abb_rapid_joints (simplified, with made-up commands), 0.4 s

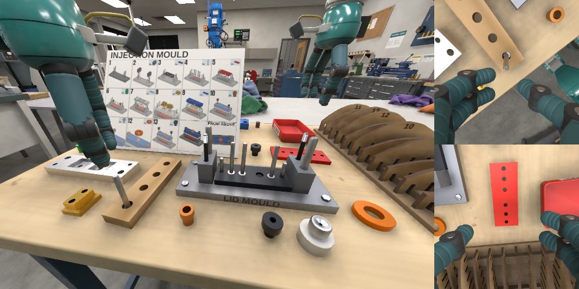R joints 93 44 -66 68 -90 96 -134, 569 -161 1016, 0 1 -100, 100 -5 0, 69, tips 0 -44 146, 12 43 147, -12 42 146. L joints 75 66 -56 130 -88 95 -56, 337 184 978, 0 1 -100, -71 -70 -1, 22, tips 0 20 146, 12 -19 147, -12 -19 146. Torso joints 484. Base. Head 8 28. Camera 199 13 1068, 87 12 -47, 14 -99 0
T_ROB_R: MoveAbsJ [92.6,43.9,-66.1,68.0,-89.6,96.3,-133.7], v10, fine, tool0;
T_ROB_R: g_MoveTo 69.1;
T_ROB_R: Set_thumb [0.0,-43.7,145.5];
T_ROB_R: Set_index [11.5,42.8,146.9];
T_ROB_R: Set_middle [-11.5,42.3,146.3];
T_ROB_L: MoveAbsJ [75.4,66.3,-56.5,130.1,-87.6,95.3,-55.7], v10, fine, tool0;
T_ROB_L: g_MoveTo 22.5;
T_ROB_L: Set_thumb [0.0,20.2,145.7];
T_ROB_L: Set_index [11.5,-19.3,146.6];
T_ROB_L: Set_middle [-11.5,-19.5,146.5];
Set_torso [483.6];
Set_base [0.0,0.0,0.0];
Set_head [8.1,27.9];

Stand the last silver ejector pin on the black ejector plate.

T_ROB_R: MoveAbsJ [92.6,43.9,-66.2,68.1,-89.7,96.2,-133.5], v10, fine, tool0;
T_ROB_R: g_MoveTo 69.6;
T_ROB_R: Set_thumb [0.0,-44.0,145.5];
T_ROB_R: Set_index [11.5,43.4,146.9];
T_ROB_R: Set_middle [-11.5,42.1,146.4];
T_ROB_L: MoveAbsJ [74.3,66.0,-57.2,130.0,-89.0,94.7,-56.0], v30, fine, tool0;
T_ROB_L: g_MoveTo 21.9;
T_ROB_L: Set_index [11.5,-18.6,146.2];
T_ROB_L: Set_middle [-11.5,-18.8,146.0];
